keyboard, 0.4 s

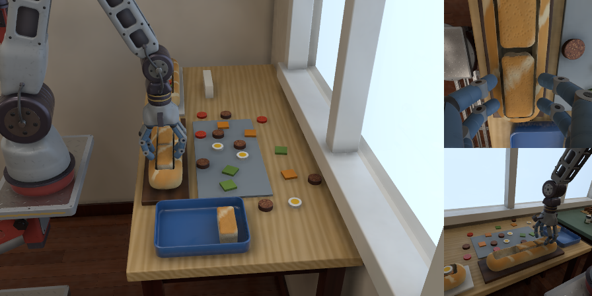R -156 683 1064, 1 100 0, 100 -1 9, 51, tips 18 -34 146, 18 33 146, -18 33 146, -18 -33 146. Base. Camera 779, 0 54 84, 100 0 0

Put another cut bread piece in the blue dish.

> f6
